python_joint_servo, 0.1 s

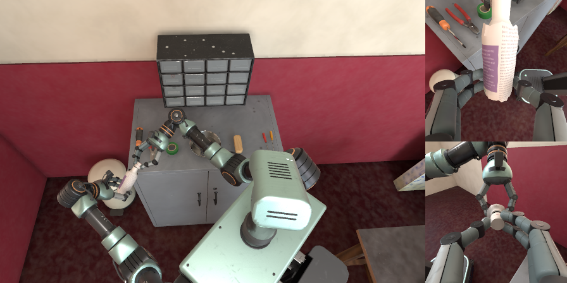R joints 30 2 74 -107 96 -168, 569 -36 186, -2 94 -34, 100 1 -1, 14, tips 0 -16 144, 12 15 145, -12 16 146. L joints 33 -4 77 -144 107 -166, 570 67 122, -4 -61 -79, -100 2 4, 41, tips 0 32 145, 12 -26 146, -12 -25 146. Torso joints 835. Camera 35 195 1167, 33 -43 -84, -76 -65 3
right.servo_j([0.523, 0.042, 1.284, -1.862, 1.675, -2.924])
right.gripper.move(0.014)
right.move_thumb(0.000, -0.016, 0.144)
right.move_index(0.012, 0.015, 0.145)
right.move_middle(-0.012, 0.016, 0.146)
left.servo_j([0.575, -0.068, 1.337, -2.512, 1.868, -2.905])
left.gripper.move(0.041)
left.move_thumb(0.000, 0.032, 0.145)
left.move_index(0.012, -0.026, 0.146)
left.move_middle(-0.012, -0.025, 0.146)
torso.move(0.835)

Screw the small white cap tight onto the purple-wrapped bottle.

right.servo_j([0.517, 0.042, 1.294, -1.854, 1.673, -2.921])
right.gripper.move(0.000)
right.move_thumb(0.000, 0.011, 0.130)
right.move_index(0.012, -0.005, 0.136)
right.move_middle(-0.012, -0.007, 0.135)
left.gripper.move(0.026)
left.move_thumb(0.000, 0.002, 0.135)
left.move_index(0.012, 0.000, 0.136)
left.move_middle(-0.012, 0.000, 0.136)
